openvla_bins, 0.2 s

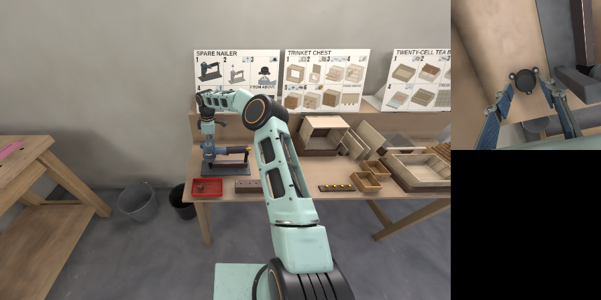R -80 -17 879, 1 72 69, 2 69 -72, 56. Base. Camera 1472, 0 -72 -70

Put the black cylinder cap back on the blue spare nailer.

128 131 131 128 128 128 104 128 128 128
